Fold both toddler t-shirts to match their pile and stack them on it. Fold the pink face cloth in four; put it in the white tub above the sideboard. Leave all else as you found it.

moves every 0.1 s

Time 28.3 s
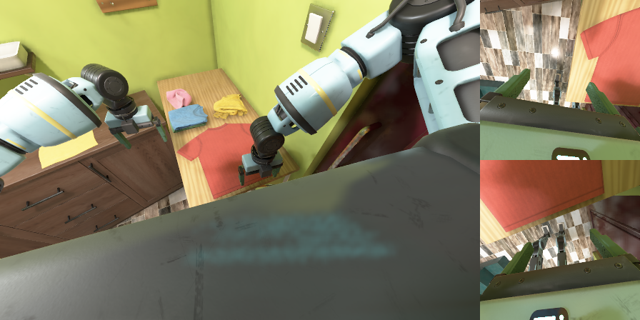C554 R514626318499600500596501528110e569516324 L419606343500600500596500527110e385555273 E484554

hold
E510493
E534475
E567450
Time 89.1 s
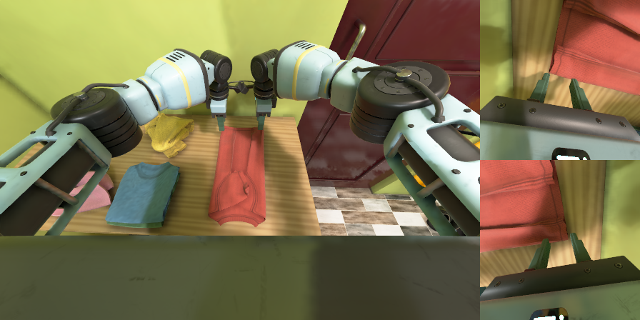C556 R518612365500600500503500600040e559541302 L483612365500600500498500400040e438551301 E500556

R500506504500503500500 L503507510500503500500
R499508504 L502509508
R499509503 L502510506
R499511502 L502511505
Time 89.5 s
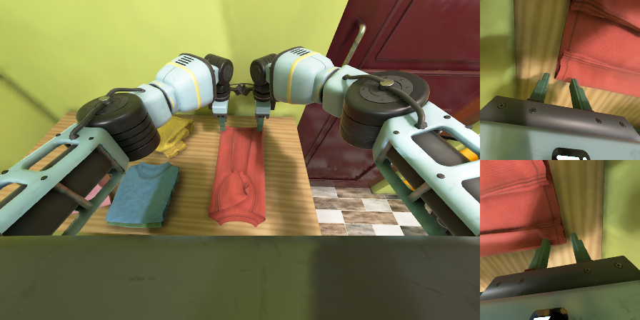C556 R518616367501600500504500600040e556545301 L484616368500600499496499400040e447552300 E500556

R498511503 L503510504
R498510503 L502510502
R498509502 L501509501
R499505501
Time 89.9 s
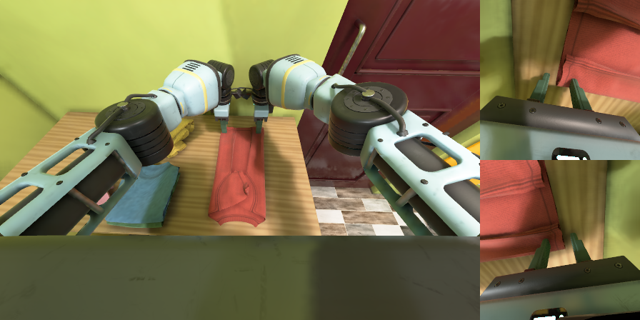C556 R517620368500600500504500600040e552549301 L485620369500600500496500400040e454554299 E500556

hold
L500500500
hold
hold
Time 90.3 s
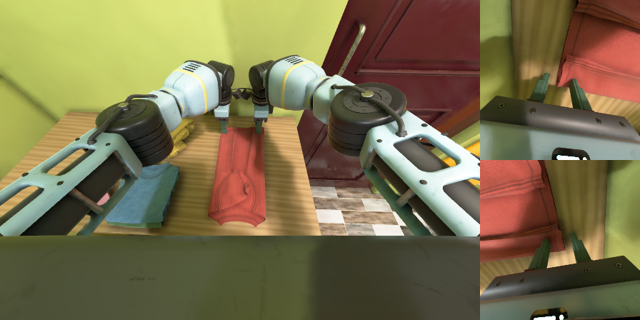C556 R517620368501600500504500600040e551549301 L485620369500600500496500400040e454554299 E500556

R500501500 L500501501
R500503500 L501502501
R500504500 L501503500
R500503500 L500503500
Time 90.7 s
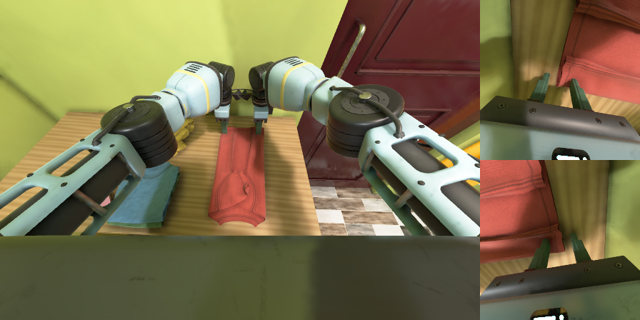C556 R517621368500600500504500600040e551550300 L485621369500600500496500400040e456555299 E500556

hold
hold
R500502500500500500488 L500503500500500501488
hold
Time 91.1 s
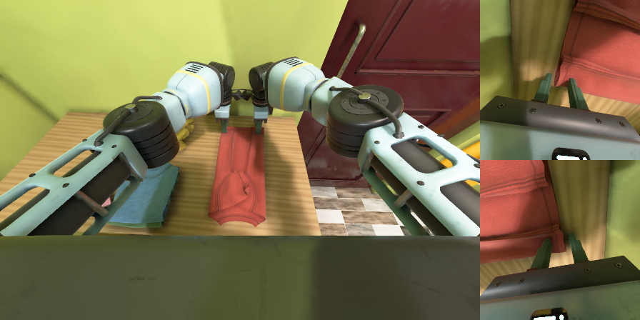C556 R517621368500600500504500600029e551550301 L485621369499600500496500400028e457555299 E500556

R500502501
hold
hold
hold
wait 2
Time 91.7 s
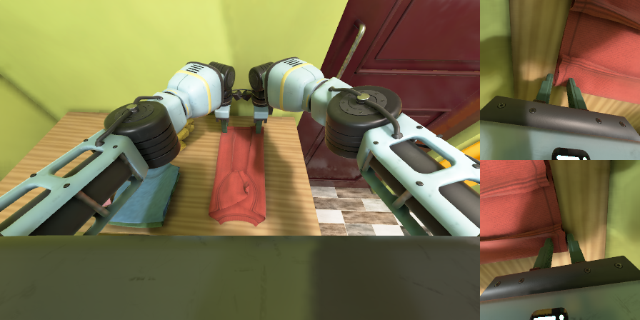C556 R517621368500600500504500600028e550550301 L485621369499600500496500400028e457555298 E500556

R500502501500500500487 L500503501500500500488
hold
hold
hold
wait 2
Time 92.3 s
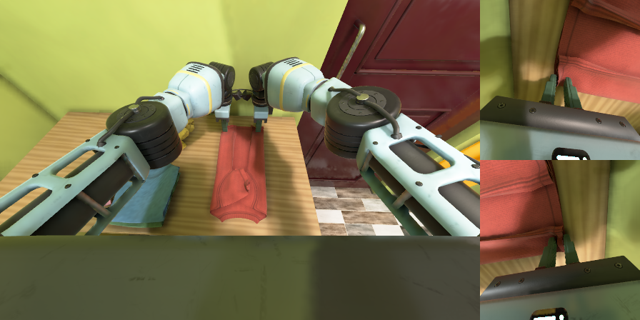C556 R517621368500600499504501600016e550550301 L485621369499600499496499400016e458555298 E500556

R500502501501500500492 L499503501501500500492
R500502501501500500492 L499503501501500500492
R500502501500500500494 L499503501500500500492
hold
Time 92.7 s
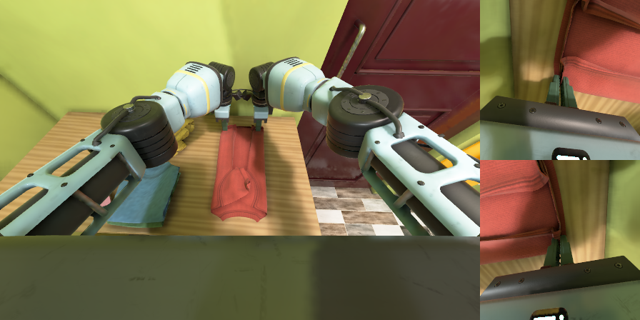C556 R517621368500600500504500600004e551550301 L485621369500600500496500400005e456555299 E500556

L500503501500500500495
hold
hold
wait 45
R500496498 L500496498
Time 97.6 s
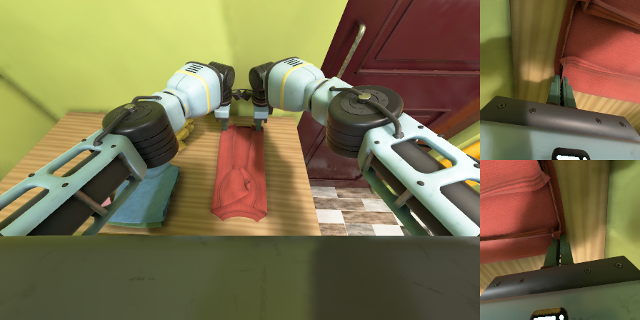C556 R517621368500600500504500600004e551550301 L485621369500600500496500400003e456555299 E500556

R500488495501500499500 L500489496501500500500
R501482494502500500500e522477503 L499483494502499500500e462490508
R500480492502500500500 L499480491502499500500
R500480490502500500500 L499480490502500500500
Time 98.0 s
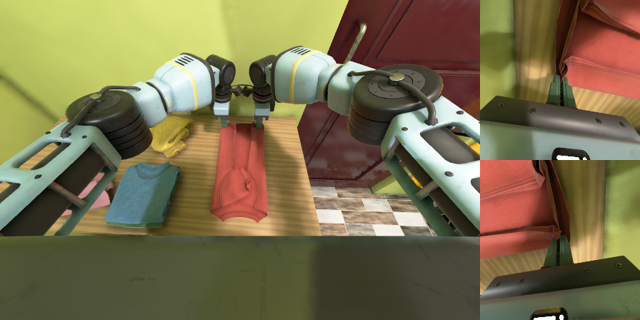C556 R517614365501600502504498600004e559541301 L485614366499600503497503400003e442551301 E500556

R500480489502500500500 L500479489502500499500
R500480488502500500500 L499479488502500499500
R499479486502500500500 L499479486502500500500
R499478483502500500500 L499478483502500500500
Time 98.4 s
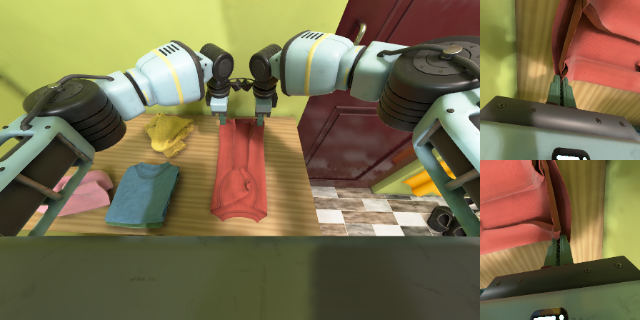C556 R517605360501600506504494600004e567533301 L484605361500600506496506400003e431546301 E500556

R500477480502500500500 L500477480502500500500
R500477477502500500500e518476494 L499478478502500500500
R499479476503500500500e516475493 L499479476502500500500
R499481474503500500500e515477492 L499481474503500500500e479487496
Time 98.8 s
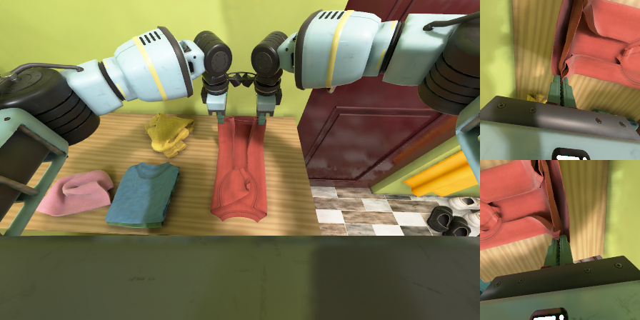C556 R516595351501599511504489599004e575523298 L484595352500599510496510401003e421542301 E500556

R499485472502500500500e515481492 L499484472503500500500e488492499
R499486471503500500500 L500486471503500500500e481491495
R499489469503500500500 L499490470503500499500e481492495
R499491467503500500500 L498492468503500500500e482494495
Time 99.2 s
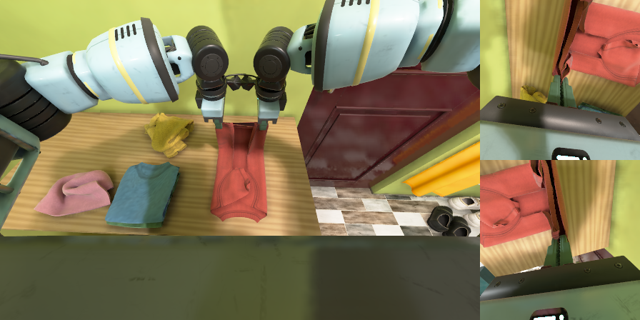C556 R516590338501599515504485599004e582515295 L484590339500599516496516401003e413538299 E500556

R498491467504500500500 L499491467504500500500e485494495
R499497466504500499500 L499496466504500500500e486496495
R499499466504500500500 L499498467504500500500
R498504467503500500500 L498504467503500500500
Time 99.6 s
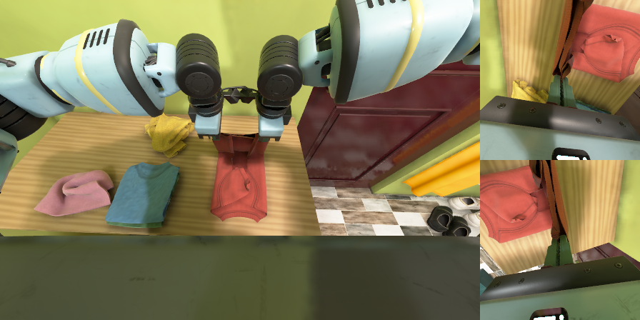C556 R515587324501598522503478598004e586509291 L483587325500598522496522403003e407536297 E500556

R498508467502500500500e498493497 L499509467502500500500
R499512468502500500500e496494498 L499513468502500500500
R499515468503500500500 L499515468503500500500
R499515471503500500500 L499515470503500500500
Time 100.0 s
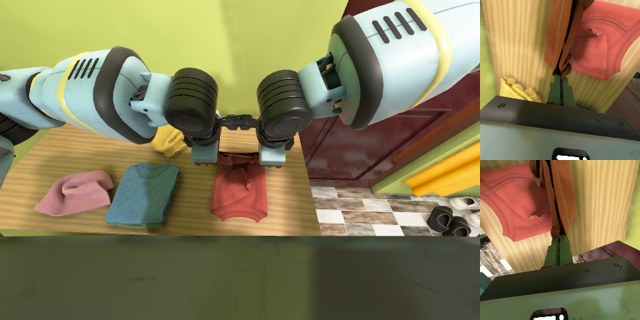C556 R515592309501597526504474596004e585506290 L482592311501597526496526404003e405538296 E500556

R499515473503500499500 L500515473503500500500
R499516475503500499500 L500516475503500500500
R500517476503500500500 L499517476503500500500
R500518478502500500500 L499517478503500500500e503508502
